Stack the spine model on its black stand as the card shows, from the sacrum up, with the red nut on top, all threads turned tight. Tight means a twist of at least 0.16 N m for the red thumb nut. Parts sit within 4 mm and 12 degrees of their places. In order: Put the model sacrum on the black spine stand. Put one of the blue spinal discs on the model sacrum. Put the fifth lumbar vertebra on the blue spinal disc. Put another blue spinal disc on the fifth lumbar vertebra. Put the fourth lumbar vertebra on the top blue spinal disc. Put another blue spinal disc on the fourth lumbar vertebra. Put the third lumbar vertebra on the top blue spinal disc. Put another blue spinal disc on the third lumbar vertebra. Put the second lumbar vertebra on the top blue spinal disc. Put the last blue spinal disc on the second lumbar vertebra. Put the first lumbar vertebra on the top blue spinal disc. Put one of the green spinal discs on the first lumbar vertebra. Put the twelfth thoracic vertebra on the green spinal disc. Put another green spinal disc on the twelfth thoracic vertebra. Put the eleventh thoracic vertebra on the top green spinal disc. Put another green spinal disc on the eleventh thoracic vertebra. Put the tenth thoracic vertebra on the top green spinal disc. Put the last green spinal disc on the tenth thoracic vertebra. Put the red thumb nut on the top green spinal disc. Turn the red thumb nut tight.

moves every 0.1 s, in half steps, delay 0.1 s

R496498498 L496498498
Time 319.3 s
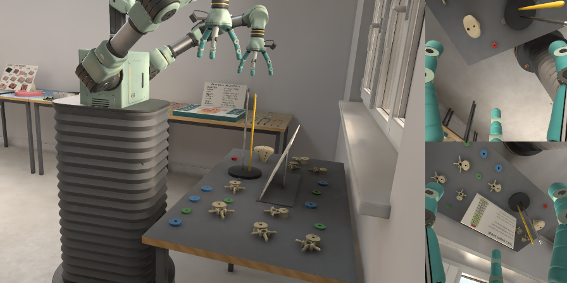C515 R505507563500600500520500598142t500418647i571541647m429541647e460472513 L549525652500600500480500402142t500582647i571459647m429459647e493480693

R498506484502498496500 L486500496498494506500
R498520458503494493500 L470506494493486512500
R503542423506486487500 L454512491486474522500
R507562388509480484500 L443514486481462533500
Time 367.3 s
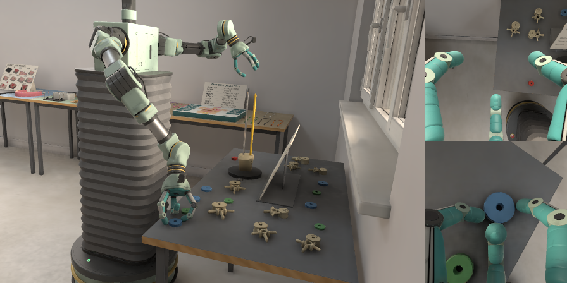C515 R479634500507576436403521514040t500475634i534520647m518489595e430534535 L550525703560580495520480404090t500556646i549471647m461477647e500503769

Ri495497500
Ri495497499m500501500
hold
hold
R496496500
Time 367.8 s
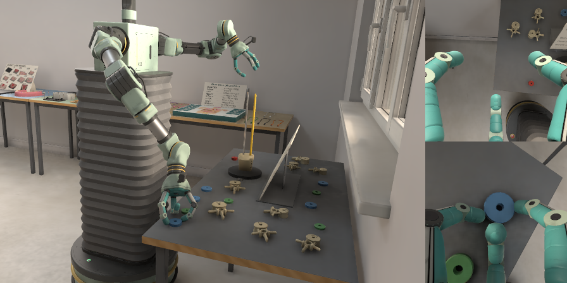C515 R479634500507576436403521514038t500475634i531518647m518490595e430534535 L550525703560580495520480404090t500556646i549471647m461477647e500503769

R496492500i497497499
R496486500
R498478499
R497470501i498497500
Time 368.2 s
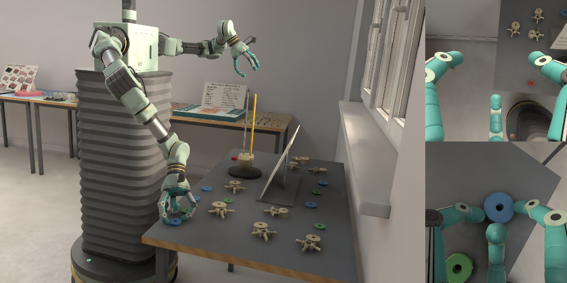C515 R479634500507576436403521514038t500475634i530518647m518490595e430533534 L551525703560580496520480404090t500556646i549471647m461477647e500503769

R500462504t500502499
R506454511500498500500
R517446522t500504498
R529438545500494500500t500505498
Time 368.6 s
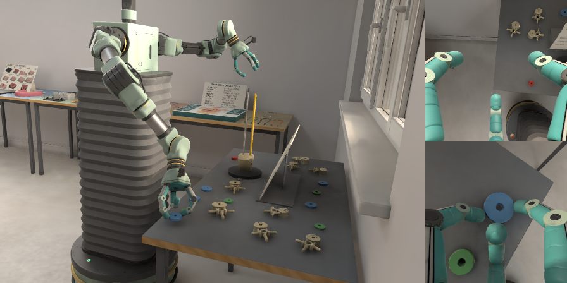C515 R479628500507576436403521514038t500475634i531518648m518490595e428530532 L550525703560580496520480404090t500556646i549471647m461477647e500503769

R543430566500490500500
R553420590500484500500 L497498501
R560412604500480500500e538458508
R560406615500476500500e544452510
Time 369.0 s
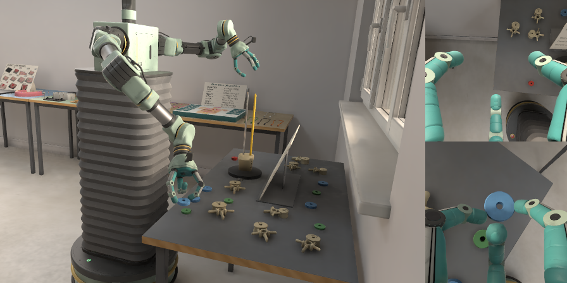C515 R485618509511577437403521509036t500478633i531518648m518490595e430524531 L550525703560580496520480404090t500556646i549471647m461477647e500503769

R559402617500474500500
R554402619500472500500
R551400620500470500500
R547400620500466500500
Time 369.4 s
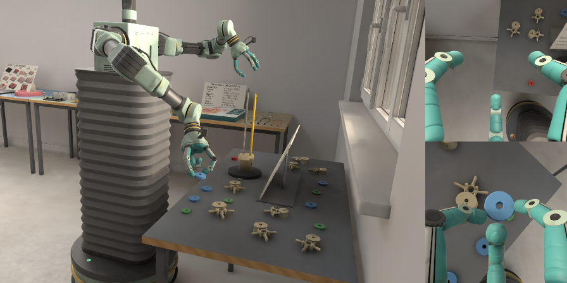C515 R496602528520577439402521494036t500479633i531518648m518490595e436516532 L550525703560580496520480404090t500556646i549471647m461477647e500503769

R540398619499464502500
R536398620500462500500
R533396621502462501500
R531396620502460501500
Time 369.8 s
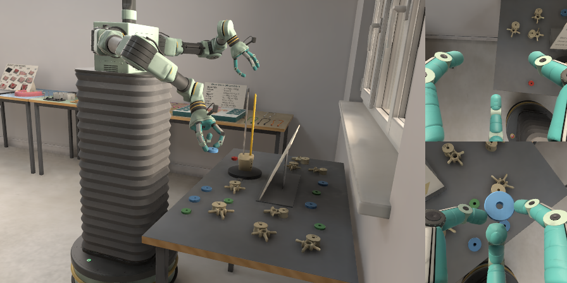C515 R504585549532576444406521475036t500479633i531518648m518490595e443507535 L550525703560580496520480404090t500556646i549471647m461477647e500503769

R529394619500460500500
R529394619500458500500
R529394619500458500500
R533398621500460500500
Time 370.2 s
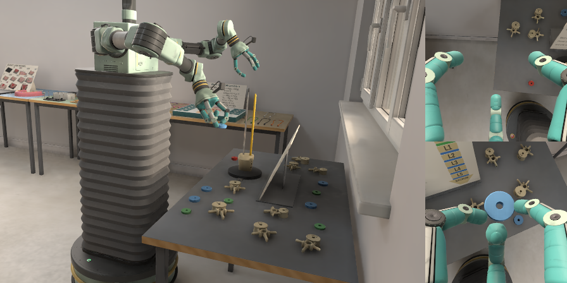C515 R510568569544577453414521454036t500479633i531518648m518490595e450497540 L550525703560580496520480404090t500556646i549471647m461477647e500503769

R535402622500462500500
R543406623500464500500
R549412623502466501500
R559420621502472501500
